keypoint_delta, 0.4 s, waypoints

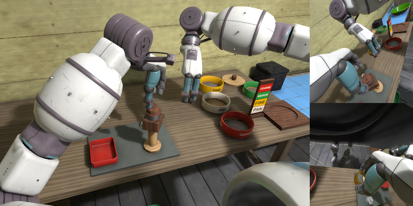R 136 422 659, 0 100 0, -19 0 -98, 49, tips 21 23 153, 30 91 155, 5 92 154. L 2 378 572, 0 100 -1, -32 -1 -95, 65, tips 21 -16 153, 30 -100 155, 6 -100 154. Base. Camera 622, 1 58 82, 100 -1 0

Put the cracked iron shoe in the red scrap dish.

R500499500498501485503501514t502532493i500479495m501488496 L500525499505501512496500488t500494500i500507500m500507500 B500500500
